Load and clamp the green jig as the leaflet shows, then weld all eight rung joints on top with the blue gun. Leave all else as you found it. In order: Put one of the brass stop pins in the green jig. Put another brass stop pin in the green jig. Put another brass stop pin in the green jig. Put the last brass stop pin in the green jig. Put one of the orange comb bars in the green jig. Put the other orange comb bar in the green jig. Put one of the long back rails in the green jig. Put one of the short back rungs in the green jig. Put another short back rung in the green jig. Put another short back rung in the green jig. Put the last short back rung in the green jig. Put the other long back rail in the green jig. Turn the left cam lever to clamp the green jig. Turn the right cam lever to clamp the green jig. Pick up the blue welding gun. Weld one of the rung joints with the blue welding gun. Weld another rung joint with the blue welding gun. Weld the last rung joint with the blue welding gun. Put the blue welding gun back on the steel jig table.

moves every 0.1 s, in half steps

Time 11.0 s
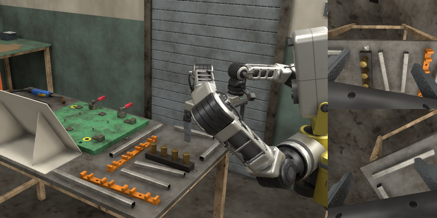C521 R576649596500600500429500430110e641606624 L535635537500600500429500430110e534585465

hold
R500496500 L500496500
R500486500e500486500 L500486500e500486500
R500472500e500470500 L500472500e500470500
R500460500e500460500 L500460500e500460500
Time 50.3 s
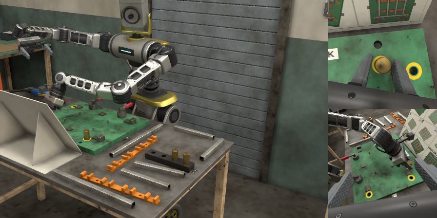C521 R355607699564542436430500429110e360598792 L368672645460586469440500580036e458632640

hold
hold
L500496500
L500472500
L505444496
L525432482500498500500
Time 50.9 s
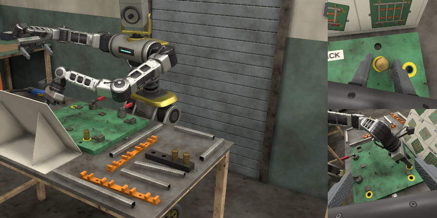C521 R355607699564542436430500429110e360598792 L369664645460586469440500580036e458629639

L549436464500496500500
L570460447500494500500
L584488438502494499500
L591502435502494499500
L592502432500492500500
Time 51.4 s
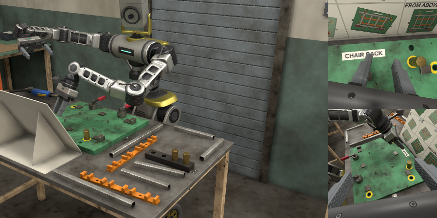C521 R355607699564542436430500429110e360598792 L390656629461586468435499576036e474629625

L593502434499492498500
L591502435499494498500
L592502437502494499500
L593500439502492499500
L594500440499492498500
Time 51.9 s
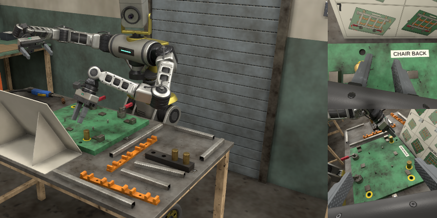C521 R355607699564542436430500429110e360598792 L413656614463586466431499572036e501629617

L595500444499494498500
L598500445500494500500
L599500447500492500500
L598500449500492500500
L598500449500494500500
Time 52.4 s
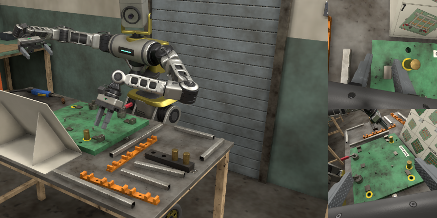C521 R355607699564542436430500429110e360598792 L443656598466586462426500567036e530623618

L600500450502494499500
L601500452502494499500
L600498455500492500500
L600498455499492498500
L601500457499494498500
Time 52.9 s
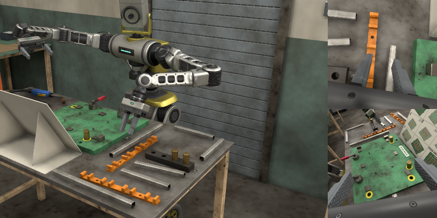C521 R355607699564542436430500429110e360598792 L468656586468586461422500563036e555608628

L603500456500494500500
L604500458500494500500
L602500459500494500500
L600500459500492500500
L598500460500492500500e522466536
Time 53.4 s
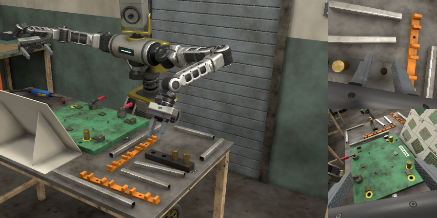C521 R355607699564542436430500429110e360598792 L499656573471586459418500557036e567590641

L584500467
L568498475500496500500
L559500479
L549500481500496500500
L530500488
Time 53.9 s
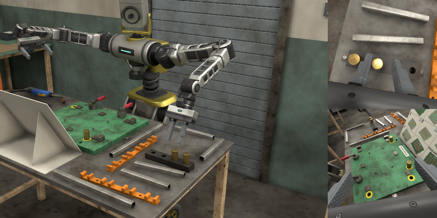C521 R355607699564542436430500429110e360598792 L516656567472586458416499554036e570586647

hold
hold
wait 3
L498502501
hold
hold
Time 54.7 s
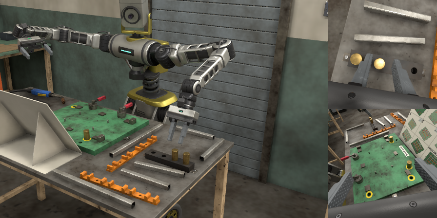C521 R355607699564542436430500429110e360598792 L516656567472586458416499554036e570586647

hold
L499522498501500497500
L499544498
L499554498
L500552500
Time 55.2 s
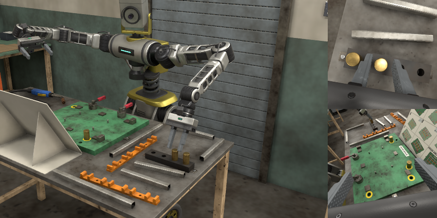C521 R355607699564542436430500429110e360598792 L515665567473587458416500554036e568588644

L500542500
L502532499
L500518500
hold
hold
